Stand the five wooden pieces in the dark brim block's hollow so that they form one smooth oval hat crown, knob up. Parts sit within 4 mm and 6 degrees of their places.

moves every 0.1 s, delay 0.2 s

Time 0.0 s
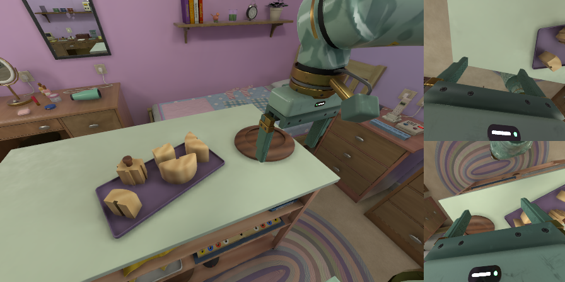C540 R536555312501600500406501465110e606502298 L363564294500600499594500535110e365525224

hold
B502499504
B507496515
R500500500 L500500500 B513493530
B518491542
B522489550
B523488552
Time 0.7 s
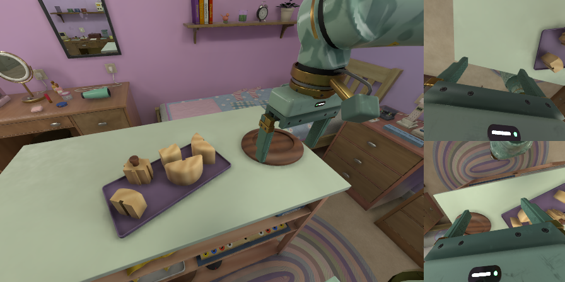C540 R536555312501600500406501465110e606502298 L363564294500600499594500535110e365525224

B522489550
B519491543
B513493532
B507496517
R501499498
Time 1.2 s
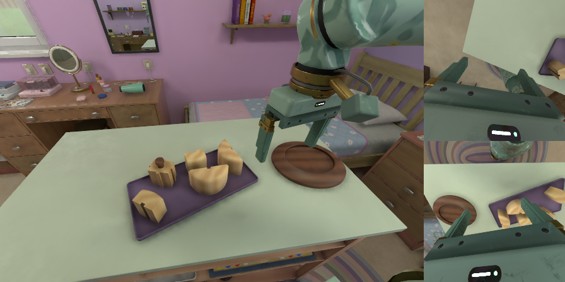C540 R536555312501600500406501465110e606502298 L363565294500600499594500535110e366525223

hold
hold
hold
hold
hold
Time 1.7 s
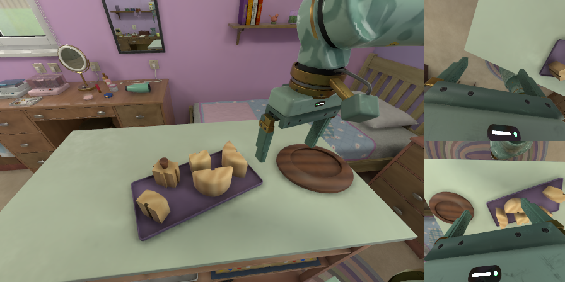C540 R536555312501600500406501465110e606502298 L363564294500600499594500535110e365525223

R500501500500500500471
R495506503500499500500e496504507
R490511506500496500500e491508514
R485517509500491500500e487508518
R483520511500486500500e485508519
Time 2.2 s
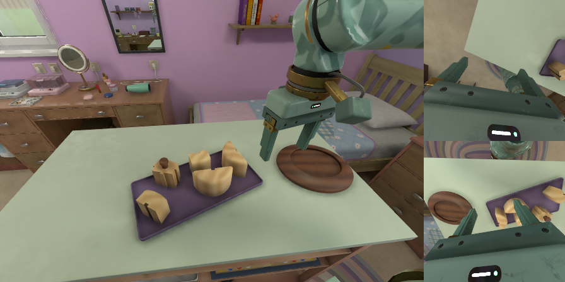C540 R534557314501600500407501463081e604503301 L363564294500600499594500535110e365525223

R484519510500483501500
R486516508501482501500
R487514508501482501500
R487514507500483500500
R487515507500483500500
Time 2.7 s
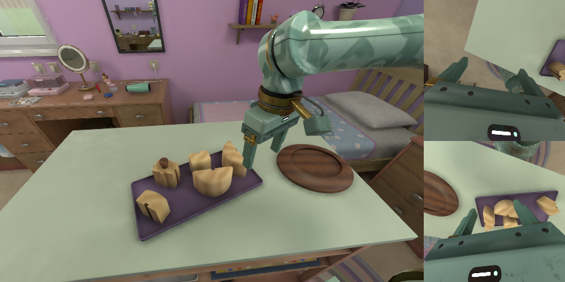C540 R526566319501600500422501437081e597508310 L363564294500600499594500535110e365525223

R487515508501482500500
R488515508501482501500
R488515507500483501500
R488514507500483500500
R487514507500483500500
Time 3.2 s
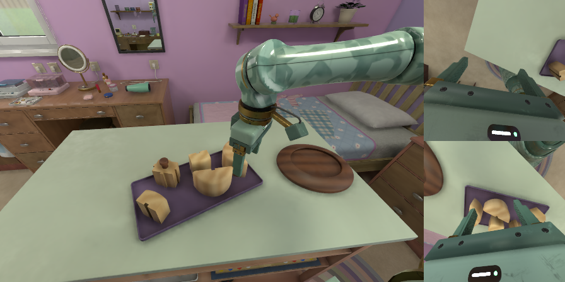C540 R519575323501600500447500415081e590513317 L363564294500600499594500535110e365525223

R487514508500483501500
R488515508501482501500
R488515507501482500500
R487514507500483500500
R487514507500483500500
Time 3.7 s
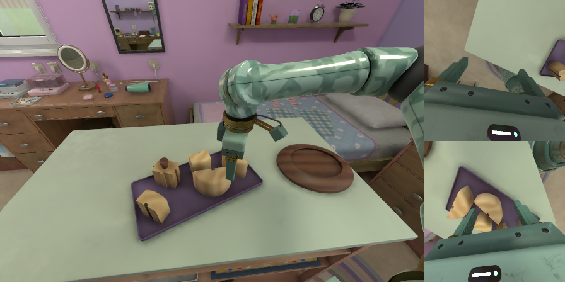C540 R512583328501600500478500403081e583520322 L363564294500600499594500535110e365525223

R488515508501483501500
R487516509501482501500
R485518509500483500500
R485517509500488500500
R486516508500492501500
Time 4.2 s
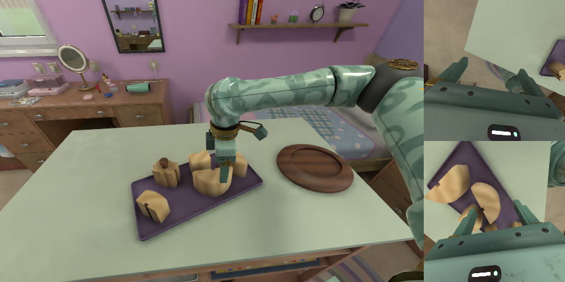C540 R505592332501600500510500400081e575528326 L363564294500600499594500535110e365525223

R490511505
R495506503501499500500
hold
R500500500
hold
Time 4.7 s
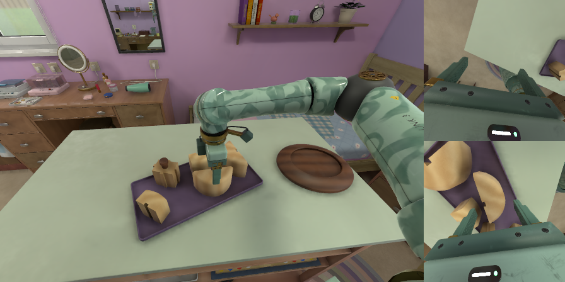C540 R500597335501600500517500402081e571532327 L363564294500600499594500535110e365525223

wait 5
R501499499
hold
hold
hold
R501506500
R502515500
R503524499
R502529499
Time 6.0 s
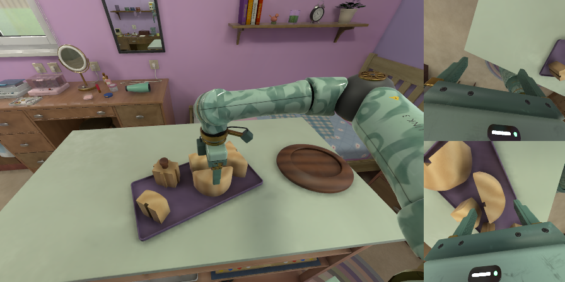C540 R501599335501600500517500402081e571534328 L363564294500600499594500535110e365525223

R501527499
R501520500
R500512500
R500506499
R500503499
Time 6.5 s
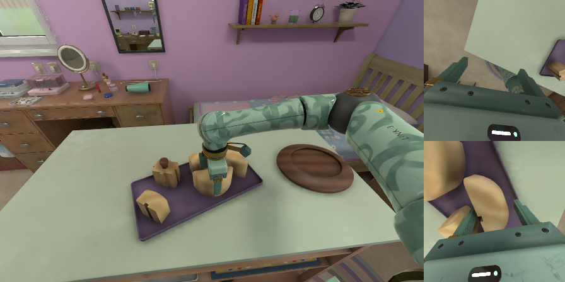C540 R501612335501600500517500401081e571541328 L363564294500600499594500535110e365525223

hold
hold
hold
R500499500500500500460
R501499500500500500460
R501499500500500500460
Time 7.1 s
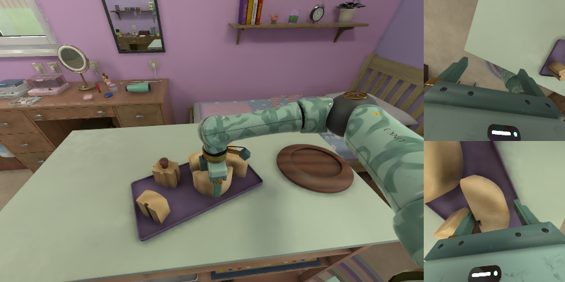C540 R501613335501600500517500401081e570542328 L363564294500600499594500535110e365525223

R500499499500500500460
R500499499500500500490
R500499500500500500490
R500499500500500500490
hold
R500495499
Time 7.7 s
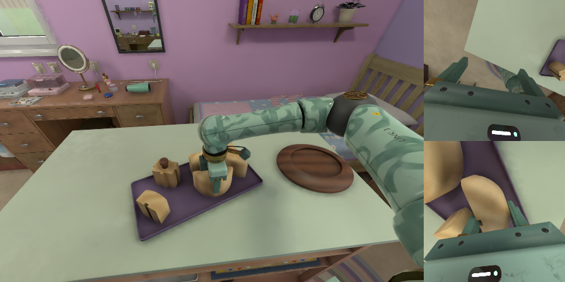C540 R501613335501600500517500401056e570542328 L363564294500600499594500535110e365525223

R500488499
R501476500
R501463500
R501453500
R502448500
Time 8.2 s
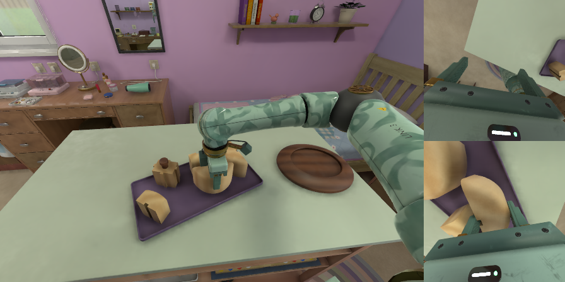C540 R501603335500600500517500402056e571536327 L363564294500600499594500535110e365525223

R514454503500499500500
R533470508500496500500
R548483511499493500500
R553491512499488500500
R551495512500484500500
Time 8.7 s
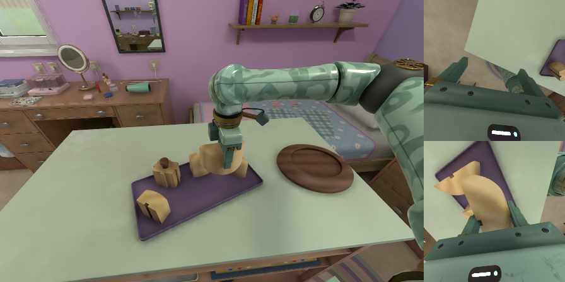C540 R514584338500600500523500403056e584526323 L363564294500600499594500535110e365525223

R547497511500482499500
R545498510500482499500
R544498510501482499500
R544499510501481500500
R543498511500481500500
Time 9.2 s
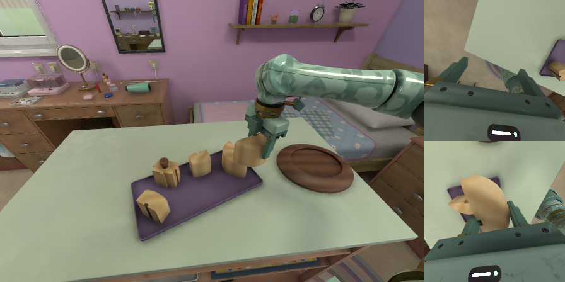C540 R538583344500600500552500415056e603531312 L363564294500600499594500535110e365525223

R543499510500482499500
R543499510500482499500
R543500510500482500500
R543500510501481500500
R543500510501481500500
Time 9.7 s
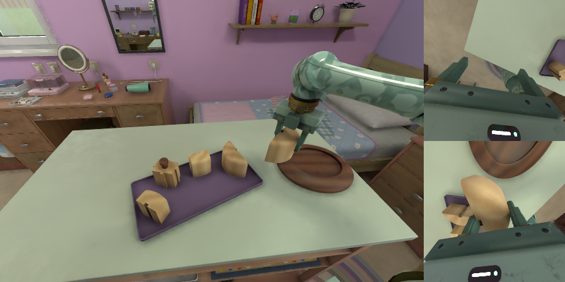C540 R562583349500600499578499438056e614534302 L363564294500600499594500535110e365525223

R543500510500482500500
R543501510500482500500
R542501510501481499500
R542502510501481499500
R543503509500481500500
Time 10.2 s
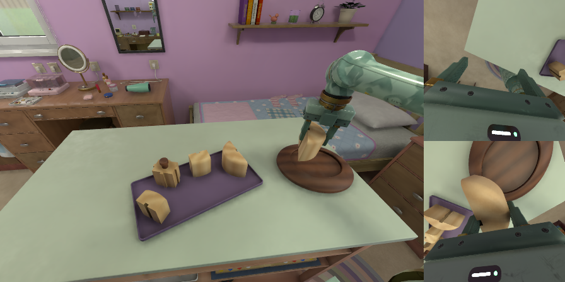C540 R584583355500600499595500468056e620536294 L363564294500600499594500535110e365525223

R545506510500482500500
R548509511501484500500
R546515511501487500500
R539524509501491499500
R527530506501495499500
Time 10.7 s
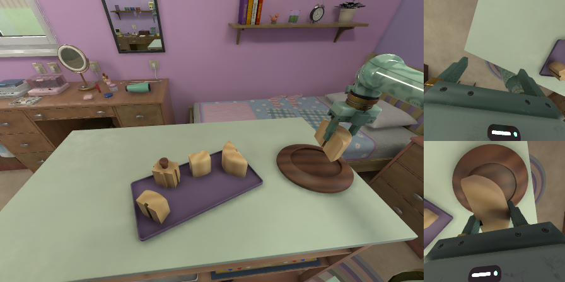C540 R609588361500600499600500498056e622537291 L363564294500600499594500535110e365525223

R512529503
R501521501
R498513500
R499506499
hold
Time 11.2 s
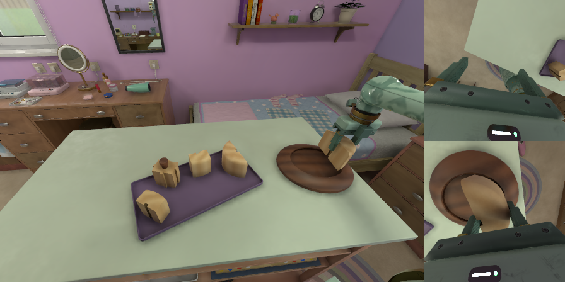C540 R616601362500600499600500503056e622539291 L363564294500600499594500535110e365525223

hold
hold
R499499500
hold
hold
hold
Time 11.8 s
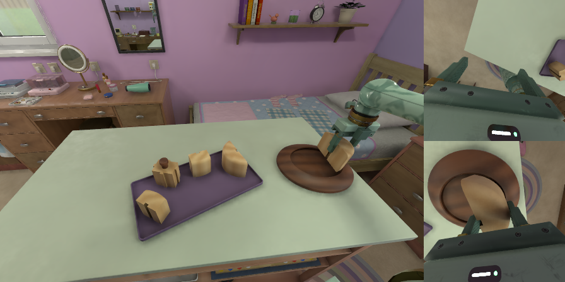C540 R616602362500600499600500503056e622540291 L363564294500600499594500535110e365525223

R500504499
R500508499
R500510499
R500510499
R500508499
R500505499
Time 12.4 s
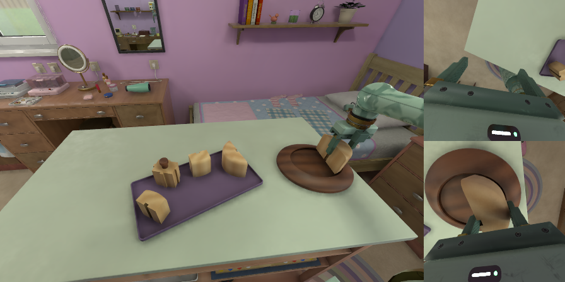C540 R616606362500600499600500503056e622540292 L363564294500600499594500535110e365525223

R500502499
hold
hold
R500499500
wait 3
R500500499500500500524
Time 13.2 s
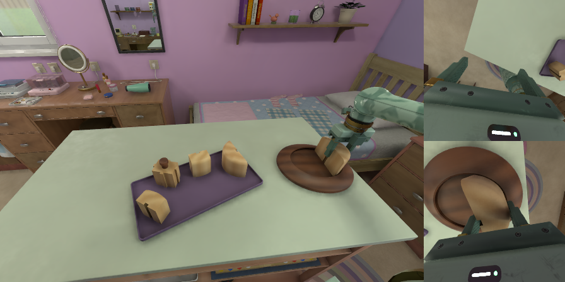C540 R616608362500600499600500503056e622541292 L363564294500600499594500535110e365525223

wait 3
R500499500
hold
R500497500
R500491499
R500482499
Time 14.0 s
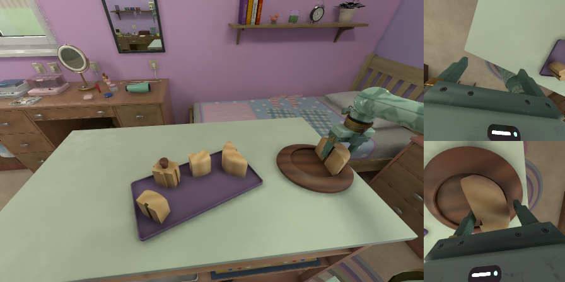C540 R615608362500600499600500503080e622541292 L363564294500600499594500535110e365525223

R500471499
R495464500
R482465499
R468472499499499500500
R456482500499497500500
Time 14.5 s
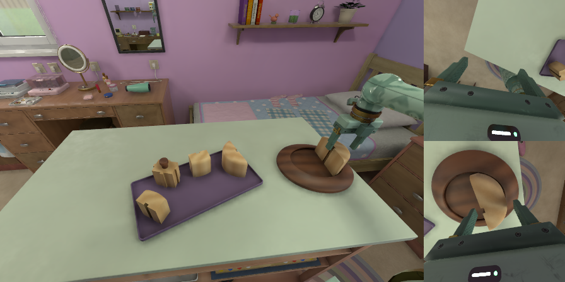C540 R614594362500600500600500502080e622538291 L363564294500600499594500535110e365525223

R449491500500496500500
R447496499500494500500
R448497498500493500500
R448498498500493500500
R448498499499493501500e483498521
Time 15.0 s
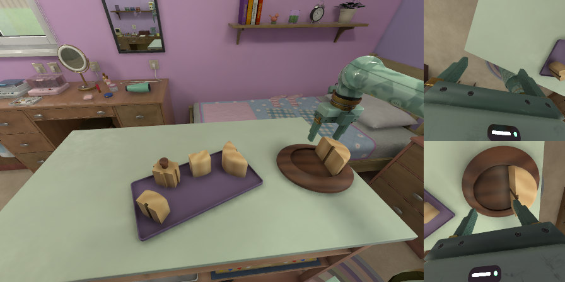C540 R589588362501600500600499510080e618539298 L363564294500600499594500535110e365525223

R447499499499492501500
R447499499500492500500
R448500498500493500500
R448501499500493501500
R448502499500493501500
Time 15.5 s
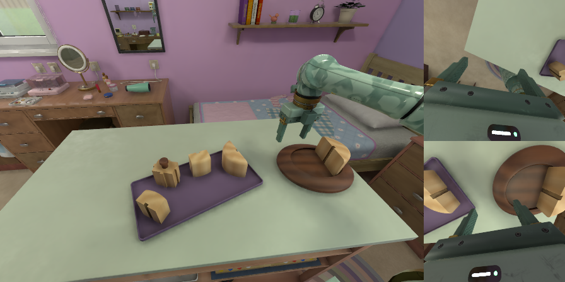C540 R561587362502600499597498524080e607538310 L363564294500600499594500535110e365524223

R448503499500493500500
R448504498500493500500
R449507498501493501500
R452511498501495501500
R459513499500496500500
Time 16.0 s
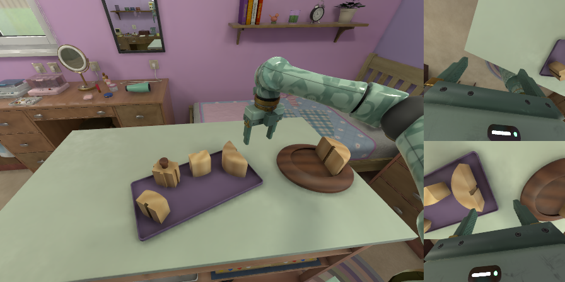C540 R533589361502600500593499536080e589540321 L363564294500600499594500535110e366524223

R472514499
R484513499
R494510499
R498505500
R500502500
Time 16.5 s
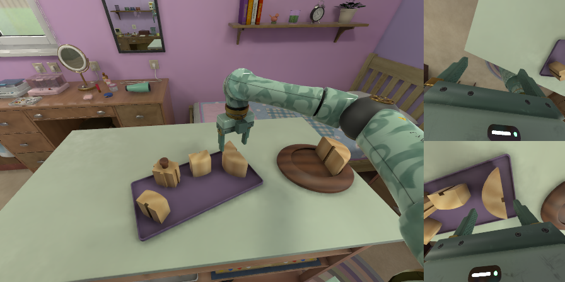C540 R517596361502600500591498540080e578544325 L363564294500600499594500535110e366524223

hold
hold
hold
hold
R500507499
R501515499500499501500
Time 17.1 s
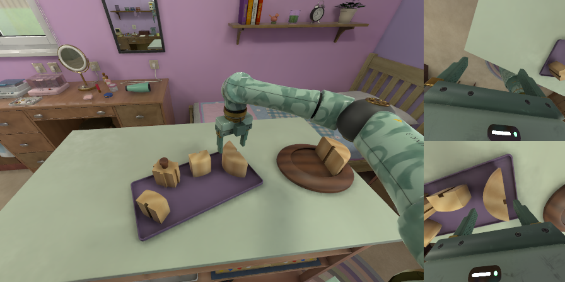C540 R517597361501600500591499540080e578544325 L363564294500600499594500535110e365524223

R501523500
R501528500
R500526499
R500519499
R500512499
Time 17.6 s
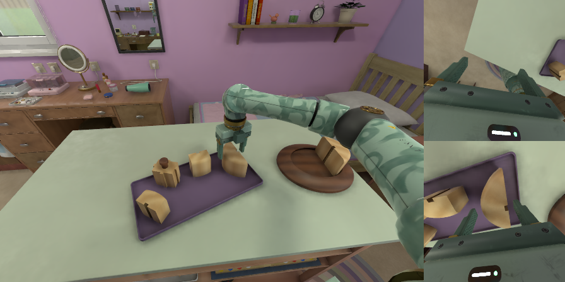C540 R517608361501600500591500541080e578551324 L363564294500600499594500535110e365524223

R500507499
R500502500
hold
hold
hold
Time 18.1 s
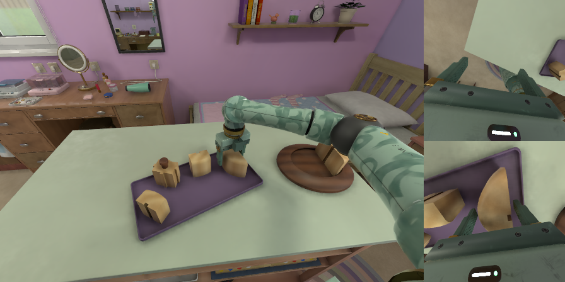C540 R517613361501600500591500541080e578553324 L363564294500600499594500535110e365524223

R500500499501500500460
R500500499501500500460e501496500
R501500500500500500460
R501500500500500500490
R500500499500500500490
R500500499500500500490
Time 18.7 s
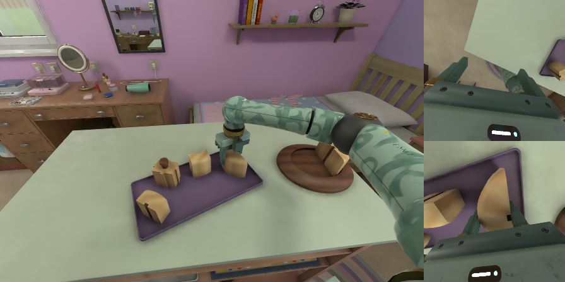C540 R517613361501600501591499541056e578552324 L363564294500600499594500535110e365525223

R500496499
R501488500
R506479500500501500500
R516472500
R530471500500503500500
R544479500500507500500
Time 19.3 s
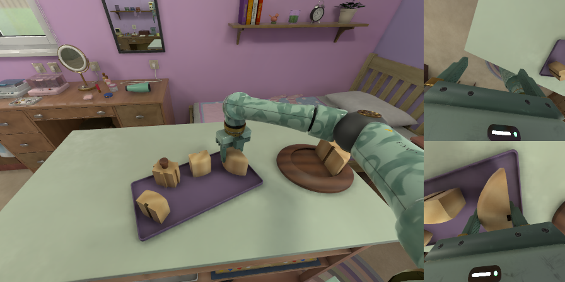C540 R519607361501600500591499541056e581548324 L363564294500600499594500535110e366525223

R552487500500510500500
R555492501499511500500
R555495501499511500500
R554498500500511500500
R555499500500511500500
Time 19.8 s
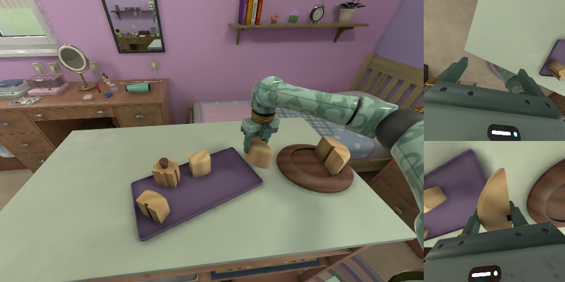C540 R543599361500600500596500527056e600544314 L363564294500600499594500535110e365525223

R555499501500511500500
R554499501500511499500
R552499500500509499500
R543501500500506500500
R530503500500503500500
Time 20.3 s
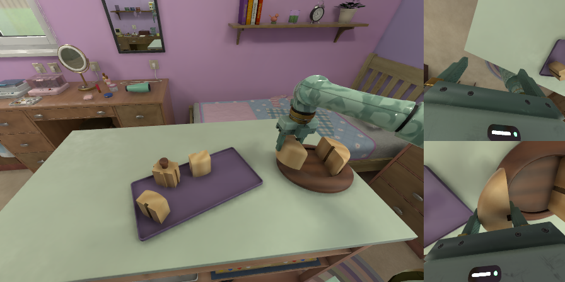C540 R572599361500600500600500506056e615542301 L363564294500600499594500535110e365525223

R517505500
R506506500
R501505500
hold
hold
